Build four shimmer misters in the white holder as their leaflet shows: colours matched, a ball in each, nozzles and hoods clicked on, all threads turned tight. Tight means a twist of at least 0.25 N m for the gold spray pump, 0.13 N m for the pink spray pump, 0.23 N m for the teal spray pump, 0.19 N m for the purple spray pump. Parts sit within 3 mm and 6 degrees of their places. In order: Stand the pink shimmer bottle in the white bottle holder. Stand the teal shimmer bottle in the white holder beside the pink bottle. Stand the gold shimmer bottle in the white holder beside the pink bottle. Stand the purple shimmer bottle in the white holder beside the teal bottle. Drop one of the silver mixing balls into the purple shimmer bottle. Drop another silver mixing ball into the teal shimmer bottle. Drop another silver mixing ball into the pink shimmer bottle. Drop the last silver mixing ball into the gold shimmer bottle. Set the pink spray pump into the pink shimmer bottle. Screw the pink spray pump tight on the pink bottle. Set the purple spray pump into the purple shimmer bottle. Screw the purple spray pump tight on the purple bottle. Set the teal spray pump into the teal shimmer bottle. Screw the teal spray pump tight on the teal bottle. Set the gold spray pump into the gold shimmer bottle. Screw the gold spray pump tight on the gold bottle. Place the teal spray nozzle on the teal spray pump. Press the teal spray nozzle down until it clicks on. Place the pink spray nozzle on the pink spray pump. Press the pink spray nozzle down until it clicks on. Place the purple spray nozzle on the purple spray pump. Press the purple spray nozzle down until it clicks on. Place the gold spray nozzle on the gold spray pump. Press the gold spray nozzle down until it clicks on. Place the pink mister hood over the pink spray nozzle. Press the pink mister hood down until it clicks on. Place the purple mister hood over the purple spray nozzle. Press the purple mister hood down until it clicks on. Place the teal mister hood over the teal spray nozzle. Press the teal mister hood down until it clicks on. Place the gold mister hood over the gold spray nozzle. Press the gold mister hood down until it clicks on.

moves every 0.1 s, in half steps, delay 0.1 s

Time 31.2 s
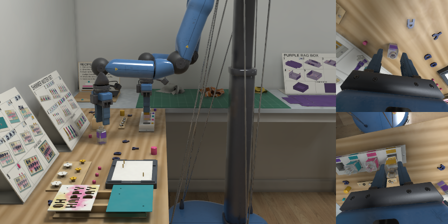C513 R476608718500600501502501400031e527547779 L432607663500600501561500420048e510544680

hold
hold
R500506502 L500528500
R500514502 L500556500
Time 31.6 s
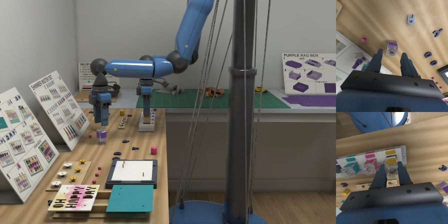C513 R476609718500600500502500400031e527547779 L431608663499600500561500421048e509544680

R500522500 L500552500
R500528500 L500532500
R500524502 L500516500
R500516502
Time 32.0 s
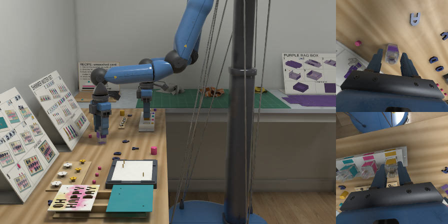C513 R476614718500600500502500400031e527547779 L431618663500600500561500420048e508543679

L502498502
hold
hold
L500500500
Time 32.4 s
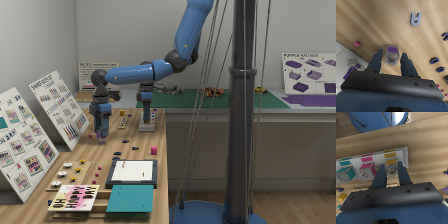C513 R476616718500600500502500400031e526547779 L431618663500600500561500420048e508544679

R500500502500500500514 L500500500500500500478
hold
hold
hold
hold
